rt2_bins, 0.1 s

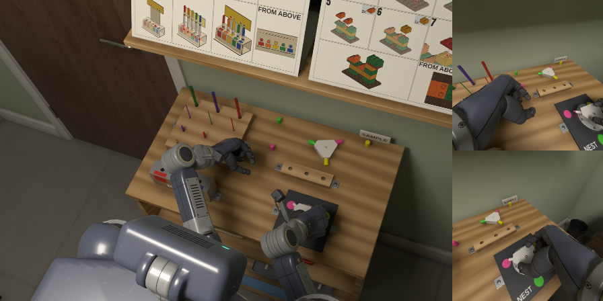R 445 -57 68, 40 39 -83, 60 -80 -8, 24, tips 15 20 125, 15 73 126, 7 44 74, -10 40 66, -21 39 60. L 506 126 113, 0 -57 -82, -100 0 0, 9, tips 15 -30 124, 15 -64 126, 6 -43 74, -10 -41 66, -21 -39 59. Base. Camera -105 -265 1445, 41 30 -86, 38 -91 -14

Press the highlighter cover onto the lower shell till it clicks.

0 126 130 129 135 133 128 208 128 125 128 128 125 128 128 128 128 128 128 128 128 128 128 128 128 128 128 128 128 233 128 128 128 128 128 128 128 128 128 128 128 128 128 128 128 128 128 128
